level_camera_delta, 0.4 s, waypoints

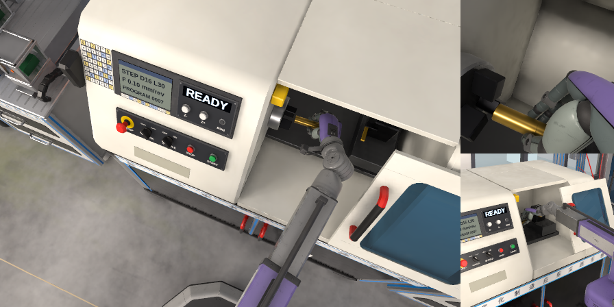R 262 994 465, -24 86 44, 32 -36 88, 18, tips 14 29 122, 21 62 123, 4 62 122, -12 61 120, -27 60 108. Camera 1169, 0 94 34, 100 0 0

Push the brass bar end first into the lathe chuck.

R492499504500500499485t502524490i499490497m500494498r500497499l500500500
